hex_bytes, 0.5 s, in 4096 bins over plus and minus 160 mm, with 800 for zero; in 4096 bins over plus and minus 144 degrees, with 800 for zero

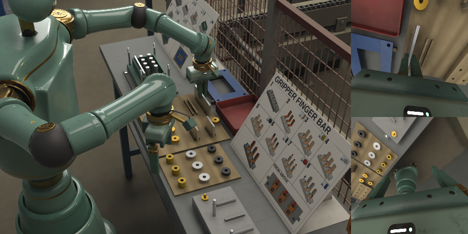R -56 822 907, -1 100 0, -26 -1 -97, 110. L 78 988 1424, 1 100 -1, -94 1 -33, 8. Base. Camera 1041, -1 61 79, 100 2 0

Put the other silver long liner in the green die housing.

8008008008008008000007BA81D50C800800800FFF800800800
